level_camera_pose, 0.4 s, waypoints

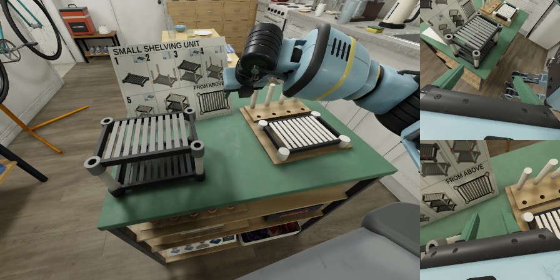R 82 272 470, -9 79 60, 99 0 15, 48. L -339 167 89, 62 66 42, 56 1 -83, 110. Base. Head -17 46. Camera 437, 0 72 69, 100 0 0
R520568368491579560599500515048 L415542272562566542556501417110 B500500500 E500500

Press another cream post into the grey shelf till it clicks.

R547572396493576564599500510048
